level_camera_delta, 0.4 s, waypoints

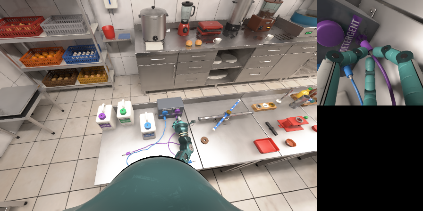R 144 790 458, -7 56 83, 7 83 -56, 11, tips 0 -14 152, 12 7 151, -12 7 151. Base. Camera 829, 0 79 61, 100 0 0

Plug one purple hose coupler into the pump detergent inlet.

R500500500500500500489t500509498i492495498m509494497 B500500500
